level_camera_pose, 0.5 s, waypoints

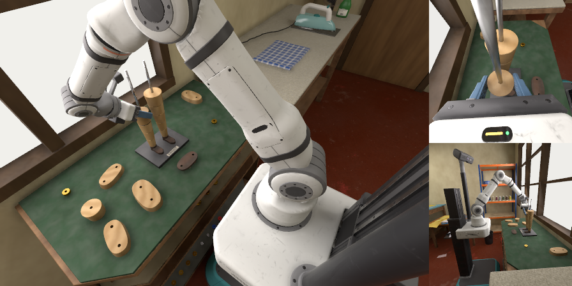R -264 468 562, 35 71 61, 87 0 -50, 54. Base. Camera 1443, -2 75 66, 100 2 0
R434617390535571561587500450054 B500500500

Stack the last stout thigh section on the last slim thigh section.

R434618391535571561587500450069
